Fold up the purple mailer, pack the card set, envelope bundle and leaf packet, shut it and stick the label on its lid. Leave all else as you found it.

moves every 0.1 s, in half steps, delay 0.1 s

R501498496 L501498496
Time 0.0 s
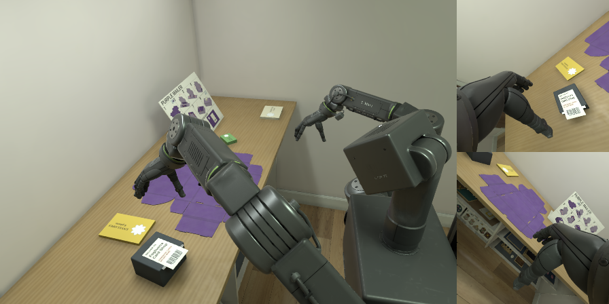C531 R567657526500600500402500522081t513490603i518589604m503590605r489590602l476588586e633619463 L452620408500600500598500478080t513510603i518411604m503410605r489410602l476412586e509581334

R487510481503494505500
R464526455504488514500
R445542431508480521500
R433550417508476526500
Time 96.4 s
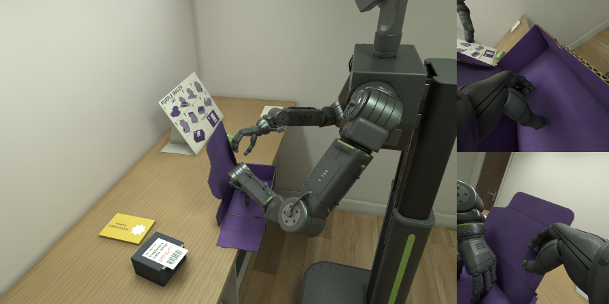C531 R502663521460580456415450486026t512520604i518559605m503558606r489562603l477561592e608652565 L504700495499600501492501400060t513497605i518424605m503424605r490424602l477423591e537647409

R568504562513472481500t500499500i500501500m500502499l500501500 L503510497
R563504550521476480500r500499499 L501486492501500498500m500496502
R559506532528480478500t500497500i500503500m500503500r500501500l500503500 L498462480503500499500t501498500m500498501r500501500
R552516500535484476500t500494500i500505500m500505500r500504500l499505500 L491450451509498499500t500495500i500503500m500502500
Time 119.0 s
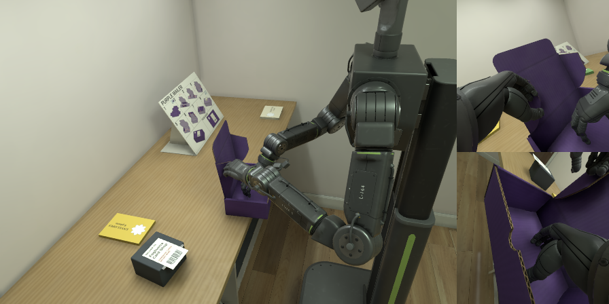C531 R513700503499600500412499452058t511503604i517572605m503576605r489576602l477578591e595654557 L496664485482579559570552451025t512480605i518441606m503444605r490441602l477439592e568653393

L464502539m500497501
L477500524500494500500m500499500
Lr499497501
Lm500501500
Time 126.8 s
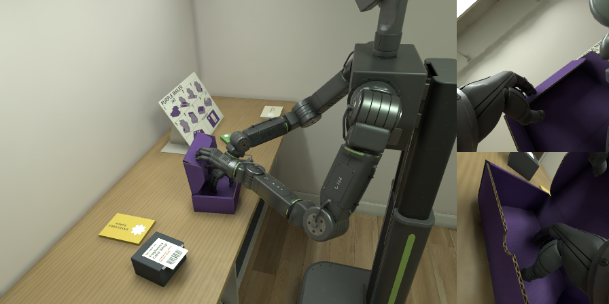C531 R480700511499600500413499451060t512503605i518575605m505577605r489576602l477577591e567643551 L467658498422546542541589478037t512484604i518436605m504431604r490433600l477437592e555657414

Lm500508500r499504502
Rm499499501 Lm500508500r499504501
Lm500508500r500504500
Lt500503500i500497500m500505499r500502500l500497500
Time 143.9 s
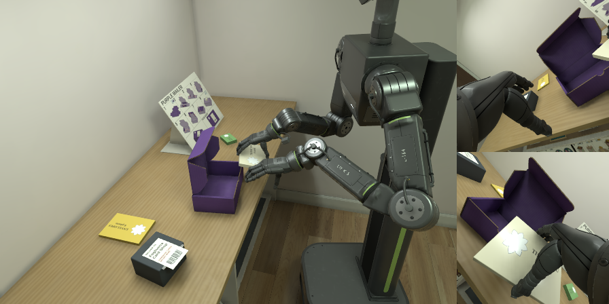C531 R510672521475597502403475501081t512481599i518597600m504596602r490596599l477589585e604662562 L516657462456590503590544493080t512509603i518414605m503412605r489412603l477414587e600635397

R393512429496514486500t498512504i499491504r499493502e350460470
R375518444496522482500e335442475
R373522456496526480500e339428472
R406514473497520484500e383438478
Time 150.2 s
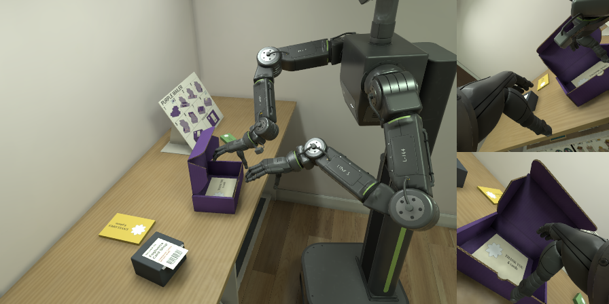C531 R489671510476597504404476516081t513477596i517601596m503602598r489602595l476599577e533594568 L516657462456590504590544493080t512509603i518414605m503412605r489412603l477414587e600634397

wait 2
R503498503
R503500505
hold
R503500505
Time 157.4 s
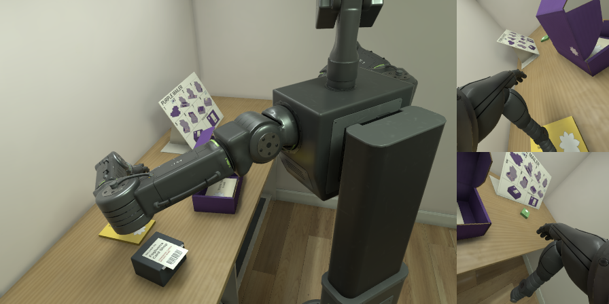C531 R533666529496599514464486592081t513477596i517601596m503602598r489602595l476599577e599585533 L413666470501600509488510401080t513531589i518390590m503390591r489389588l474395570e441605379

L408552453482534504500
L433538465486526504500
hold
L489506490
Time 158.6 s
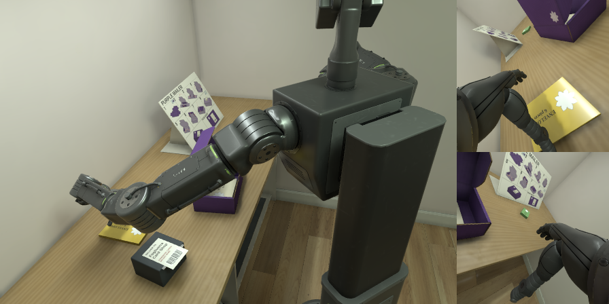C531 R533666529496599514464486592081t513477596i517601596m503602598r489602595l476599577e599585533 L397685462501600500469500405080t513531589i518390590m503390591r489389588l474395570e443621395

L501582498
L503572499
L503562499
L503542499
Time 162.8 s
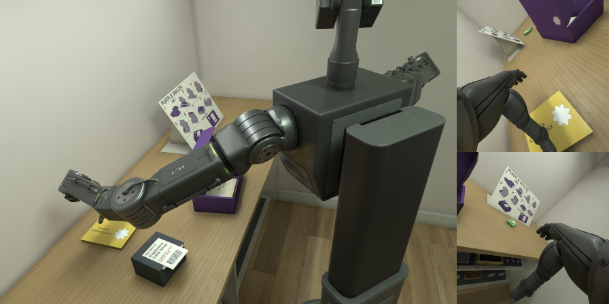C531 R562664544475591533445458572081t513477596i517601596m503602598r489602595l476599577e651594517 L393676458500600500469500405080t513531589i518390590m503390591r489389588l474395570e441618395

B489508480
B481515464
B474521450
B468526439
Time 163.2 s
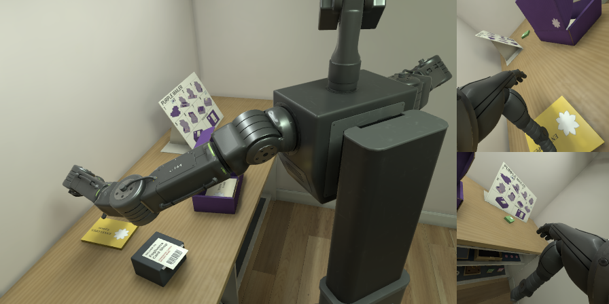C531 R570664538477591535450459576081t513477596i517601596m503602598r489602595l476599577e655594507 L395676465500600500462500407080t513531589i518390590m503390591r489389588l474395570e439618396

B464530430
B462532425
B461533422
B462532424
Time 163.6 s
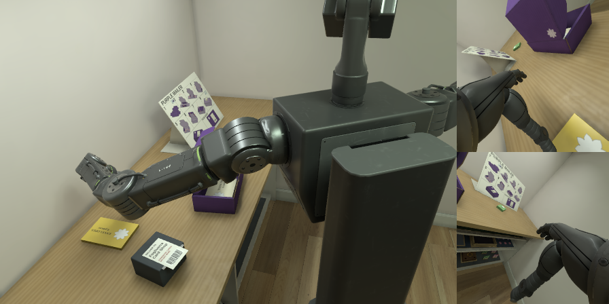C531 R590664516485591539466458584081t513477596i517601596m503602598r489602595l476599577e666594471 L403676478500600500445500417080t513531589i518390590m503390591r489389588l474395570e433618403

B464530429
B468527437
B473522448
B480516461
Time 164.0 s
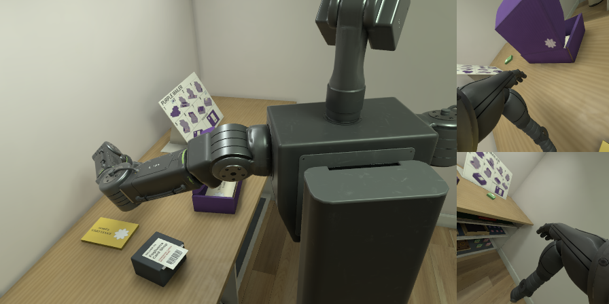C531 R603663491493591541483458589081t513477596i517601596m503602598r489602595l476599577e670594431 L413676490500600500430500429080t513531589i518390590m503390591r489389588l474395570e428618411

B488509476
hold
hold
hold
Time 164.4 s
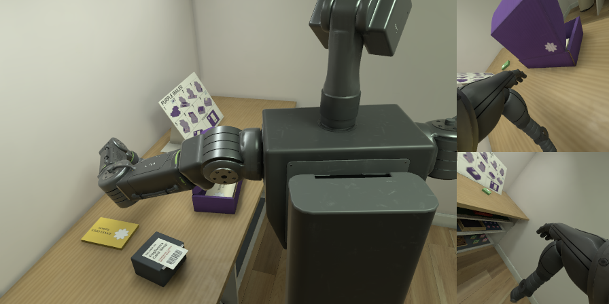C531 R607663483495591542488458590081t513477596i517601596m503602598r489602595l476599577e669594415 L417676494500600500425500433080t513531589i518390590m503390591r489389588l474395570e427618415

hold
hold
hold
hold
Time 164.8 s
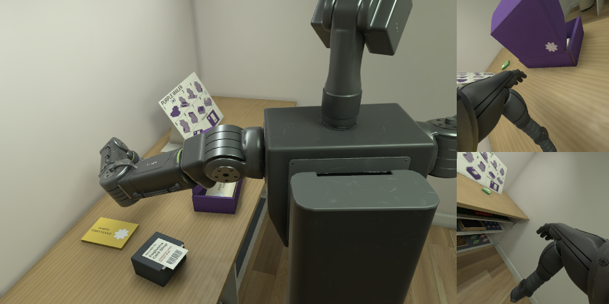C531 R607664484495591541488458590081t513477596i517601596m503602598r489602595l476599577e670594416 L417676494500600500426500433080t513531589i518390590m503390591r489389588l474395570e427618415

hold
L476498471500488500500
L450496441500476500500
L425492414500466500500
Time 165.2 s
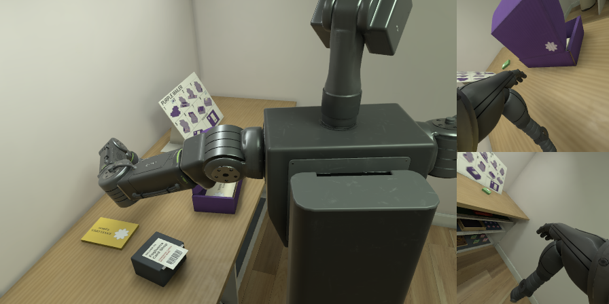C531 R607664484495591541488458590081t513477596i517601596m503602598r489602595l476599577e670594416 L415676493500600500427500431080t513531589i518390590m503390591r489389588l474395570e427618414

L419490406500462500500
L417490405500460500500
L421492409500462500500
L420494410499462502500
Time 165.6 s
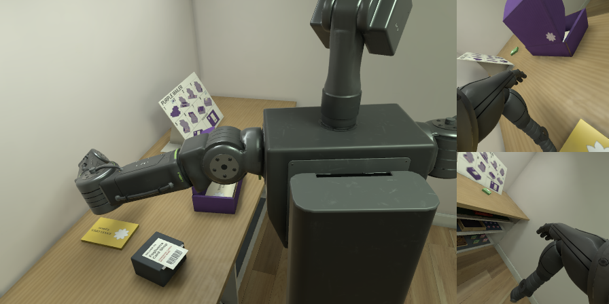C531 R607663483495591541488458590081t513477596i517601596m503602598r489602595l476599577e670594416 L402675478501600500443501418080t513531589i518390590m503390591r489389588l474395570e421610400

L421494409499462502500
L419492406497460501500
L421492409498462499500
L442494433499472502500
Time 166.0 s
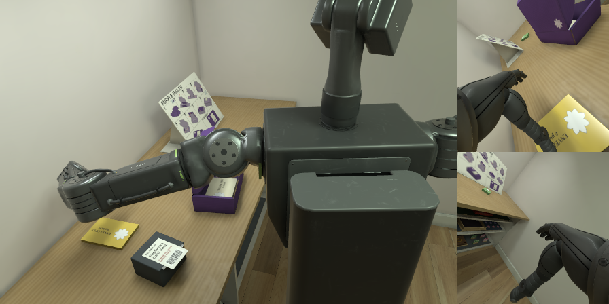C531 R607664484495591541488458590081t513477596i517601596m503602598r489602595l476599577e670594416 L389674464501600500462501407080t513531589i518390590m503390591r489389588l474395570e419606389

L467496460
L489498484499494502500
hold
hold
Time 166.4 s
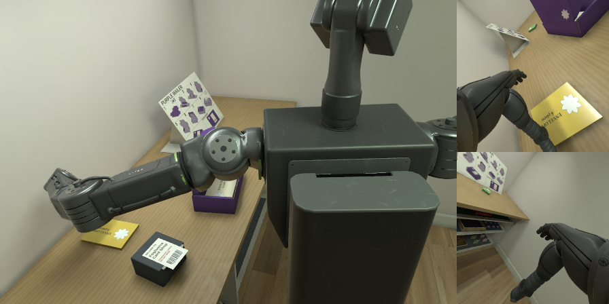C531 R607664484495591541488458590081t513477596i517601596m503602598r489602595l476599577e670594416 L383674458500600500471500404080t513531589i518390590m503390591r489389588l474395570e420607383

L503498499
L501518498
L501552496
L499584496
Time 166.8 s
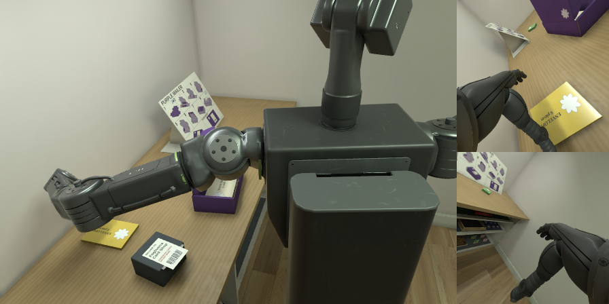C531 R607664484495591541488458590081t513477596i517601596m503602598r489602595l476599577e670594416 L383675458500600500471500404080t513531589i518390590m503390591r489389588l474395570e420607383

L499598496500498500500e514552540
L499596497
L501586498
L501576498
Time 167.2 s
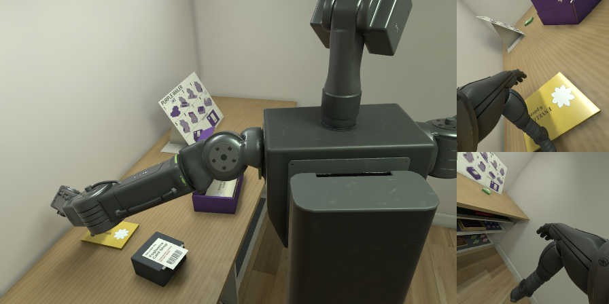C531 R607664484495591541488458590081t513477596i517601596m503602598r489602595l476599577e670594416 L383690457501600500472500404080t513531589i518390590m503390591r489389588l474395570e422614389

L503568499
L503554499
L503534499
hold
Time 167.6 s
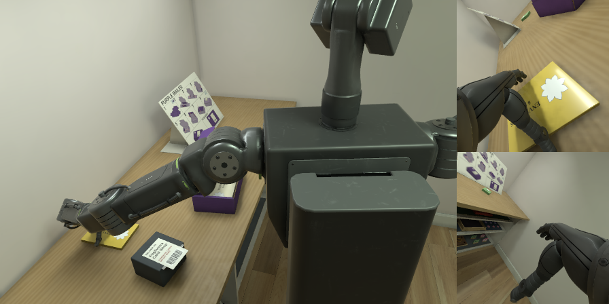C531 R607664484495591541488458590081t513477596i517601596m503602598r489602595l476599577e670594416 L383701457501600500472500404080t513531589i518390590m503390591r489389588l474395570e426623396

hold
hold
hold
hold
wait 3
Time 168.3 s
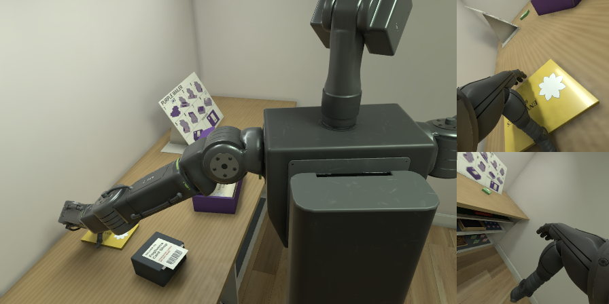C531 R607664484495591541488458590081t513477596i517601596m503602598r489602595l476599577e670594416 L383702457500600500472500404080t513531589i518390590m503390591r489389588l474395570e427624398

Lt500497503i500501500m500501500r500504504l501503503
L502498501500502500500i500502502m500502501r500506505l502505505
Lt500499502i500502502m500502502r500501501l501501502
L504498501t500494505i500507506m500507506r500504503l501503504
Lt500491507i500507505m500510508r500505504l501502502
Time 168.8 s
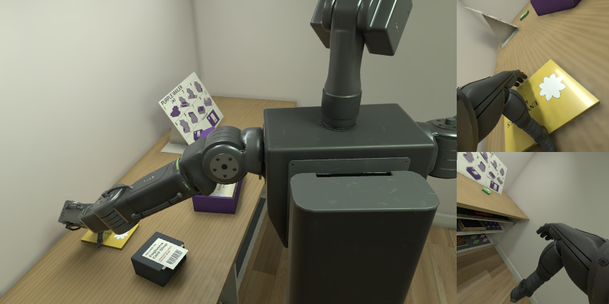C531 R607664484495591541488458590081t513477596i517601596m503602598r489602595l476599577e670594416 L383702457500600500471500404080t513529592i518392592m503392593r489393591l475398573e427624399

L504498499502502501500t500490507i500508506m500507505r500507505l501505505
Lt500496503i500504502r500505504l500505505
Lt500502497i500502500m500501499r500501500l500503503
L502500501i500501500r500501500
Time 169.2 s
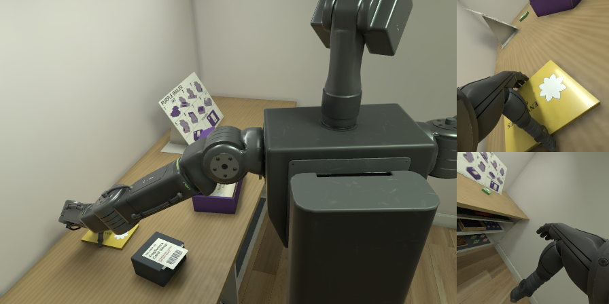C531 R607664484495591541488458590081t513477596i517601596m503602598r489602595l476599577e670594416 L383702458500600500471500404080t513524596i518398596m503398598r489398596l476404580e427624399

Lt499498500i500503502m501502501l500502502
Lt500497502
Lt500498502
hold
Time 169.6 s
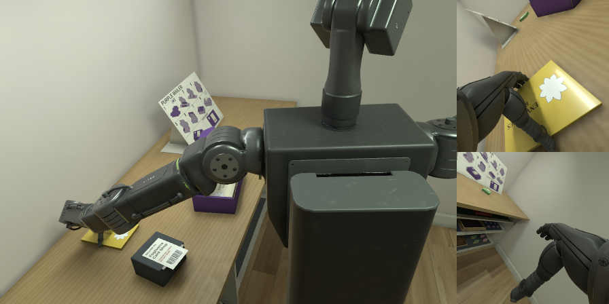C531 R607664484495591541488458590081t513477596i517601596m503602598r489602595l476599577e670594416 L383702458500600501470501404080t513525594i518399597m504399599r489399595l476407582e427625399

Lm500502501
Lt499498501i500503502l500501501
Lt499497501i500504502m500503501
Lt499493503i500507503m500504501
L503502499502500501500t500493504m500505502r500501501
L503504499t500493504i500508504m500506502r500502501
Li500509504
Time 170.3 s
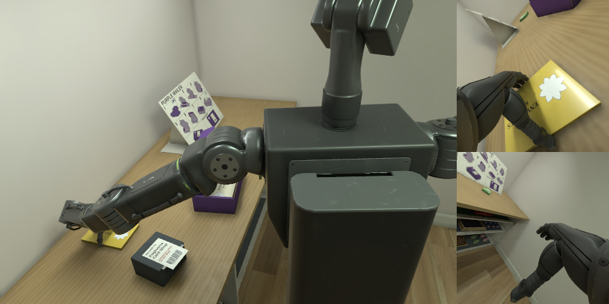C531 R607664484495591541488458590081t513477596i517601596m503602598r489602595l476599577e670594416 L383702458500600501470501404080t513522596i518399597m503399599r489398595l476408583e427625399

Lt499492503i500510504m500507502r501503501
Lt500491504
Lt500490504i500511504m500507502
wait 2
L501482498
L501458498t499490504i500512505m500508502r500503502
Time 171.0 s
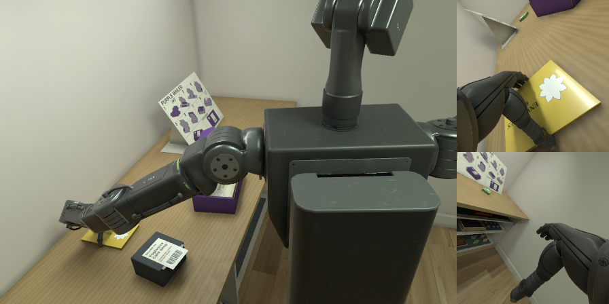C531 R607664484495591541488458590081t513477596i517601596m503602598r489602595l476599577e669594416 L383702458500600501470501405080t513522597i518400597m503399599r490399595l476408583e427625399

L503424499
L511402497503502499500
L537398504507504498500t498492503r500505502
L566408509511506497500e479430422
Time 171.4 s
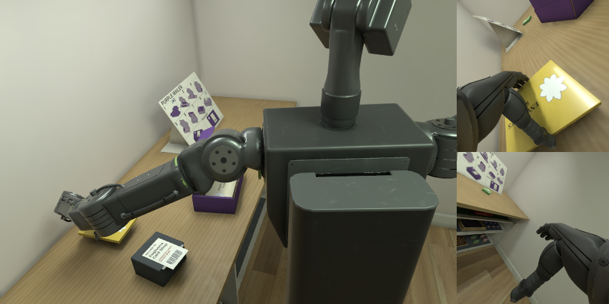C531 R607664484495591541488458590081t513477596i517601596m503602598r489602595l476599577e670594416 L383691458500600501470501405080t514522597i518400597m503400599r489399596l476408583e423618391

L594424514513506498500e490448421
L613434516518506497500e505480420
L621440517520506498500e522516421
L623442517520508498500t497493503e538546424
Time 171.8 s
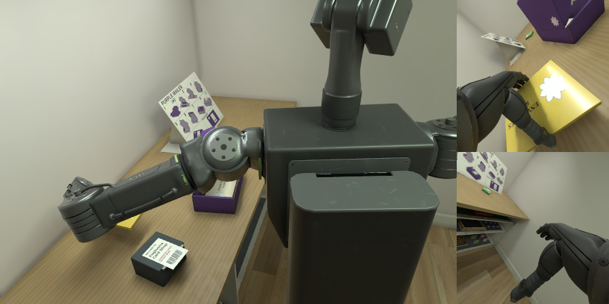C531 R607664484495591541488458590081t513477596i517601596m503602598r489602595l476599577e670594416 L398679461501600509467508406080t514522597i518400597m503400599r489400596l476408583e421609379

L621448515520506498500e545560435
L623456515518504497500e547564446
L626466514518502497500t496493502e544558456
L622476513515500499500
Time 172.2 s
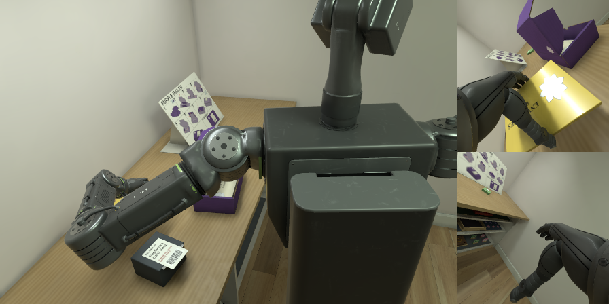C531 R607664484495591541488458590081t513477596i517601596m503602598r489602595l476599577e669593416 L417671464502598518465518408080t514522597i518400597m503400599r489400596l476408583e427616367

L590486509511500497500
L552492502
Li500513506m500509503r501506503
hold
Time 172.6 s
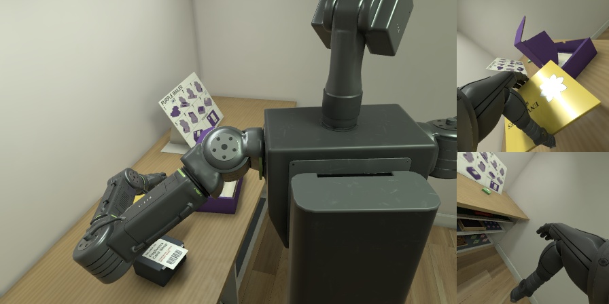C531 R607664484495591541488458590081t513477596i517601596m503602598r489602595l476599577e670594416 L431669465502597524465523409080t513521597i518400597m503400599r489400596l476408583e431621363

L501500498
hold
Li500513505r500507503
hold
L501500498
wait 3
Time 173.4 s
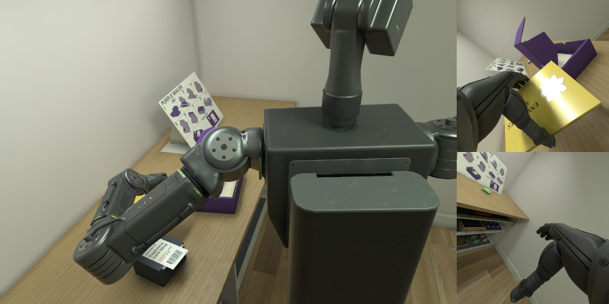C531 R607664484495591541488458590081t513477596i517601596m503602598r489602595l476599577e670594416 L431669465503597524465524409080t513521597i518400598m503400600r489400597l476408583e432621363

hold
B501498503
Lr501508503 B502493509
B503488516
B504483523
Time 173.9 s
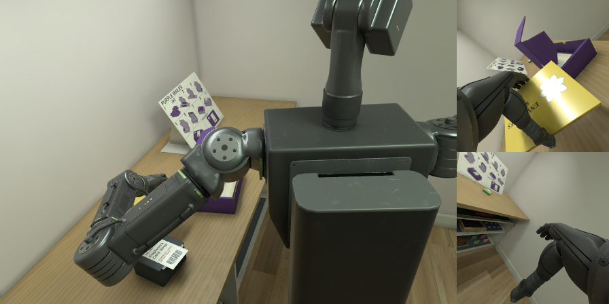C531 R606663485495591541487458590081t513477596i517601596m503602598r489602595l476599577e670594417 L431670464503597524466524409080t513521597i518400598m503400600r489400597l476408583e433621362

B505479529
B506474536
B507469542
B509465548
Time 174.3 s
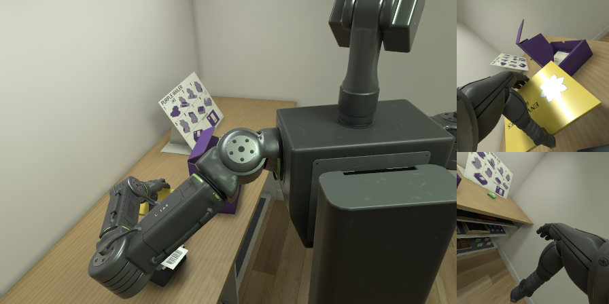C531 R606664492491591541479458588081t513477596i517601596m503602598r489602595l476599577e674594429 L433669455500597524474524406080t514521597i518400598m503400600r489400597l476408583e442621355

B511461553
B512457559
B513454564
B514450569
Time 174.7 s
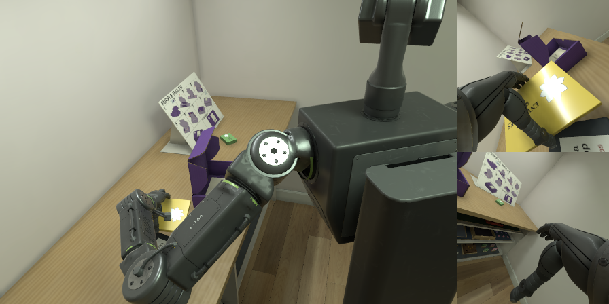C531 R603664504485591539466458584081t513477596i517601596m503602598r489602595l476599577e680594451 L438670441497597524489524403080t514521597i518400598m503400600r489400597l476408583e461621343

B515447573
B516444577
Li500514505m501510503r500509504 B517442581
B518440584
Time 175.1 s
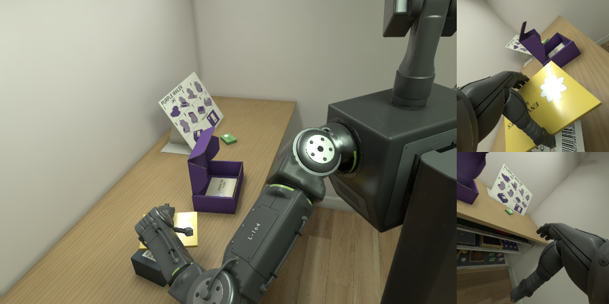C531 R596663519477591535449458575081t513477596i517601596m503602598r489602595l476599577e683594483 L448669423491597523510524403080t514521597i518400598m503400600r489400597l476408583e490622333

B519439586
B519437587
Lr501510504 B519436589
B520435591
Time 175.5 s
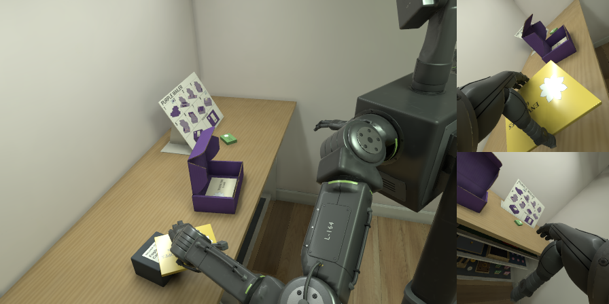C531 R584664534469591528432458560081t513477596i517601596m503602598r489602595l476599577e677594520 L463669405486597520533524409080t514522597i518400598m504400600r489400597l476408583e526622328

B520434591
B520434591
B520435590
L500500500 B520436590
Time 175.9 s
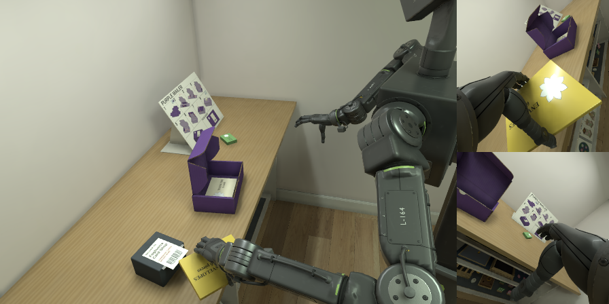C531 R568664547463591519419458541081t513477596i517601596m503602598r489602595l476599577e661594557 L484669391481597516555524420080t514522597i518400598m504400600r490401597l476408583e565622333

B519437588
B518439586
B518440583
B517442580
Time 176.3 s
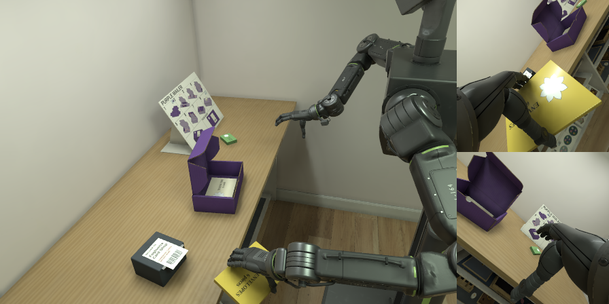C531 R549664555459591509411458520081t513477596i517601596m503602598r489602595l476599577e637594588 L507669383478597511573524436080t514522597i518400598m504400600r490401597l476408583e600622347

B516445576
B515448572
B514451568
B513454564
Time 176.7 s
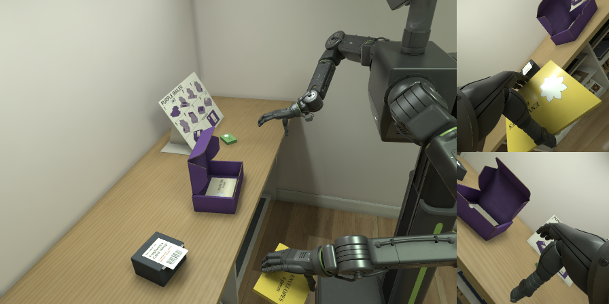C531 R533664558458591500409458500081t513477596i517601596m503602598r489602595l476599577e611594609 L528669382476597506585524453080t514522597i518400598m504400600r490401597l476408583e627622366

B511458559
Lt494493503i501514505m501509502 B510462553
B509466547
B508470541
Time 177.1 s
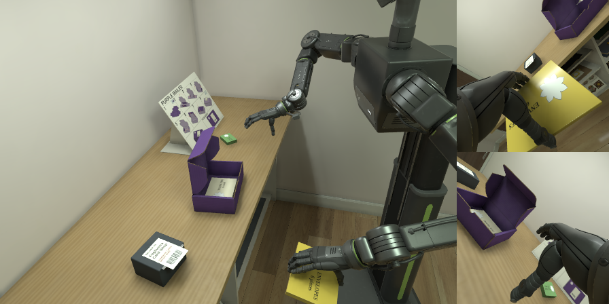C531 R519664558459591494410458485081t513477596i517601596m503602598r489602595l476599577e587594621 L543669383476597502592524468080t513522597i518401598m504400600r490401598l476408583e645622384

B506474535
B505479528
B504484521
Lt497492503m500508502 B503489515
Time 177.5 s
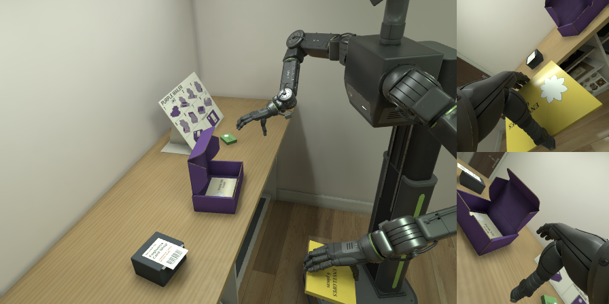C531 R512664557460591490412458477081t513477596i517601596m503602598r489602595l476599577e572594627 L552669385476597499594524476080t512523597i519401598m504401600r490401598l476408583e654622397

B501494508
hold
hold
Lt498492503i499513505
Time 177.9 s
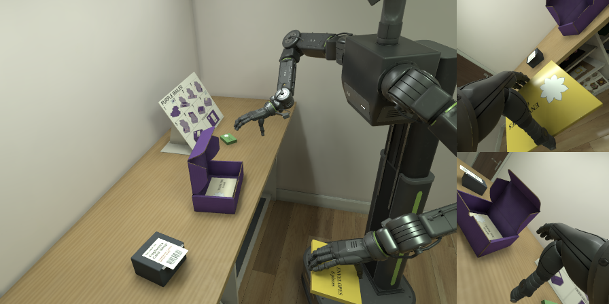C531 R510664556460591489413458475081t513477596i517601596m503602598r489602595l476599577e568594628 L554669385476597499595524478080t513523597i519401598m504401600r490401598l476408583e656622401

hold
hold
L481496540499500502500
L460494577501498504500
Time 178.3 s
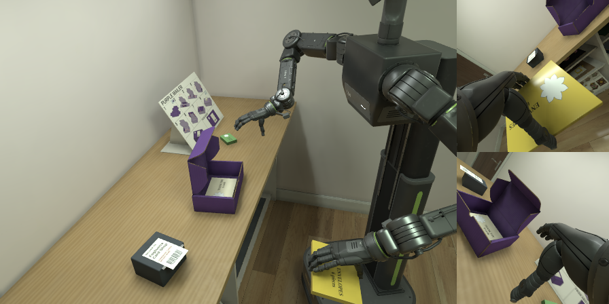C531 R510664556460591489413458475081t513477596i517601596m503602598r489602595l476599577e568594628 L554670385476597499595524478080t514523597i518401598m504401600r490401598l476408583e656622401

L443492610500498506500
L435490622499498508500
L433488625501498509500e458564520
L433488625501498511500
